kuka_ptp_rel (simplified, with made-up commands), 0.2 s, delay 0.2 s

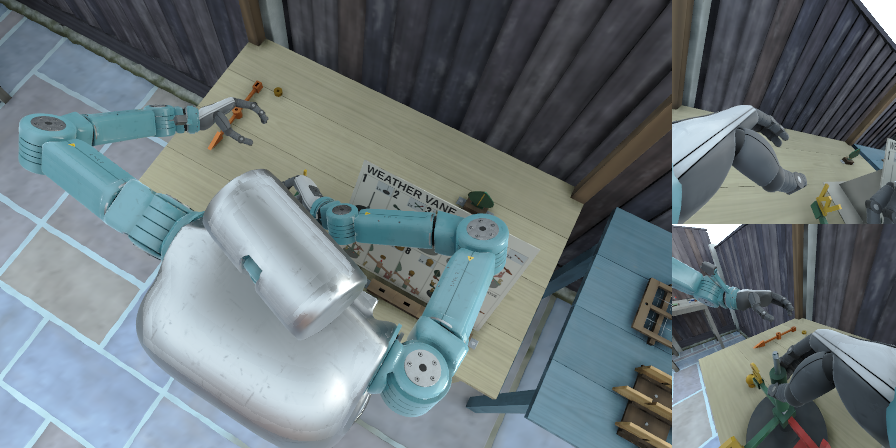R joints 77 6 -111 111 13 -38 127, 273 196 168, -36 62 -70, 86 52 2, 15, tips 15 30 125, 24 59 126, 6 61 125. L joints 12 90 -50 100 21 36 119, 390 342 201, 8 -92 -38, -100 -8 -1, 56, tips 15 -11 124, 21 -82 126, 4 -83 125. Torso joints 415. Base. Camera -57 -170 1266, 30 19 -94, 52 -86 -1

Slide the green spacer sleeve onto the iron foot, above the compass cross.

R: PTP_REL {A1 -0.13, A2 -0.06, A3 0.01, A4 -0.12, A5 -0.05, A6 0.01, A7 -0.05}
R: GRIP(0.5)
L: GRIP(56.5)
